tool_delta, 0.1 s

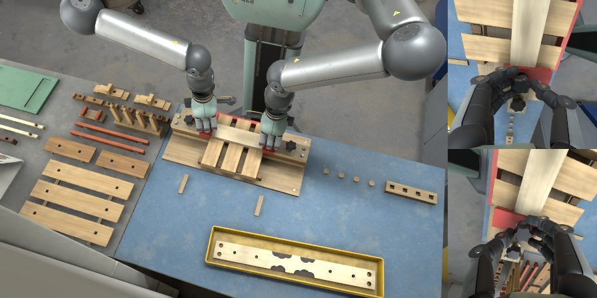R -84 962 579, 0 100 0, 8 0 -100, 28, tips 0 -22 145, 23 15 145, 0 24 147, -23 16 145. L 123 963 515, 0 100 -1, 25 1 97, 28, tips 0 22 144, 23 -15 145, 0 -24 147, -23 -17 145. Base. Camera 1064, -3 90 44, 100 3 0

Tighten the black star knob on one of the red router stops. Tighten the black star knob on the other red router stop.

R499501500500500495485t500501499i500500500m500498500r500500500 L498499500500500494485t500499499i500500500m500503500r500501500 B500500500
